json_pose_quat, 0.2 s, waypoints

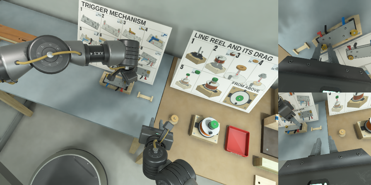R 538 -222 146, 69 32 -65, 42 -91 0, 24. L 635 10 65, 0 0 -100, 39 92 0, 23. Base. Camera 309 -231 843, 37 18 -91, 61 -79 9
{"right": {"position": [0.538, -0.222, 0.146], "rotation": [0.091, -0.887, -0.194, -0.410], "gripper": 0.024}, "left": {"position": [0.635, 0.010, 0.065], "rotation": [0.001, -0.199, -0.980, 0.001], "gripper": 0.023}, "base": [0.000, 0.000, 0.000]}

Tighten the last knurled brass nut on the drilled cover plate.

{"left": {"position": [0.634, 0.010, 0.065], "rotation": [0.001, -0.099, -0.995, 0.000], "gripper": 0.013}}
